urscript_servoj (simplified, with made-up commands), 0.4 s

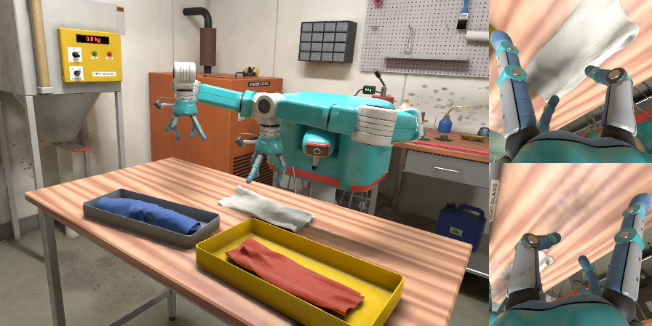R joints 77 78 -49 109 104 -105 -130, 419 -337 184, 0 0 -100, -100 -2 0, 42, tips 0 -28 123, 93 0 112, 0 28 123, -92 0 112. L joints 97 26 -70 96 -83 93 1, 390 -5 112, 0 0 -100, 1 -100 0, 60, tips 0 37 123, 92 0 112, 0 -36 123, -97 0 108. Torso joints 382. Base. Camera 1237 571 450, -75 -59 -28, -63 78 4
right: servoj([1.3478, 1.3676, -0.8534, 1.9042, 1.8148, -1.8369, -2.2719])
right: rq_move(169)
right: set_thumb([0.000, -0.028, 0.123])
right: set_index([0.093, 0.000, 0.112])
right: set_middle([0.000, 0.028, 0.123])
right: set_ring([-0.092, 0.000, 0.112])
left: servoj([1.6960, 0.4557, -1.2199, 1.6836, -1.4463, 1.6241, 0.0216])
left: rq_move(134)
left: set_thumb([0.000, 0.037, 0.123])
left: set_index([0.092, 0.000, 0.112])
left: set_middle([0.000, -0.036, 0.123])
left: set_ring([-0.097, 0.000, 0.108])
set_torso([0.382])
set_base([0.000, 0.000, 0.0000])

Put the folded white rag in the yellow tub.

right: set_thumb([0.000, -0.029, 0.123])
right: set_index([0.096, 0.000, 0.108])
right: set_ring([-0.096, 0.000, 0.108])
left: servoj([1.6347, 0.4434, -1.2718, 1.7005, -1.5140, 1.5706, 0.0270])
left: set_thumb([0.000, 0.036, 0.123])
left: set_index([0.096, 0.000, 0.108])
left: set_ring([-0.098, 0.000, 0.108])
